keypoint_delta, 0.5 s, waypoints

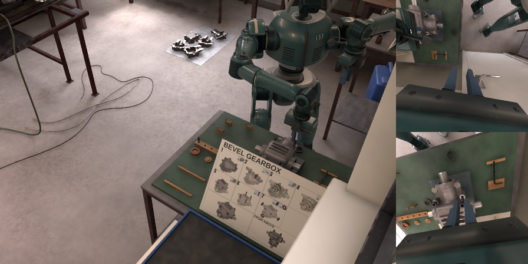R 374 1107 1111, -1 100 0, 81 0 -58, 12. L 544 897 1218, -1 100 0, 71 1 71, 22. Base. Camera 2157, -1 69 72, 100 1 0

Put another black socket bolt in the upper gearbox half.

R499512499511499493491499507 L500500499 B500500500
